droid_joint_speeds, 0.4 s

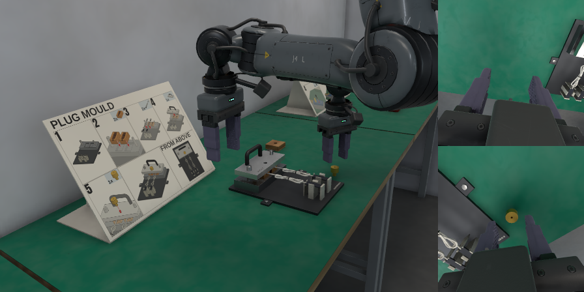R joints -29 15 -32 105 14 -72 52, 178 -134 63, 0 0 -100, -50 -87 0, 43. L joints -21 14 -19 121 45 -98 -22, 283 241 197, 0 0 -100, 0 -100 0, 60. Torso joints 672. Base. Camera -152 824 489, 57 -74 -36, -81 -59 -6

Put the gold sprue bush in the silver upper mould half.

[0.01, -0.04, 0.04, -0.11, -0.04, 0.08, 0.00, 0.54, 0.00, 0.00, 0.00, 0.00, 0.00, 0.00, 0.00, 0.36, 0.000, 0.000, 0.000, 0.000]
